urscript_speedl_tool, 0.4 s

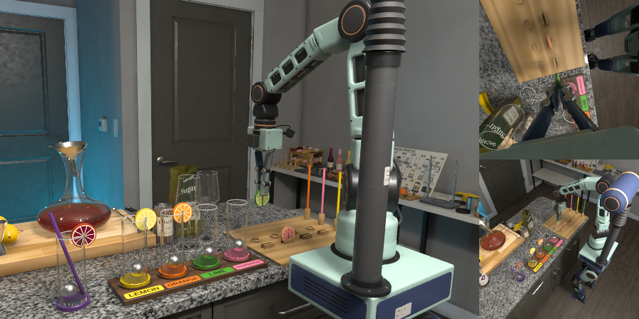R 74 276 1172, -1 100 1, 56 1 -83, 5. Base. Camera 1397, 0 16 99, 100 -2 0

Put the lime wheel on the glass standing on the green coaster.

speedl(in_tool([-0.195, 0.020, -0.115, 0.00, 0.00, 0.00]), a=5)
rq_move(249)
set_base([0.000, 0.000, 0.000])
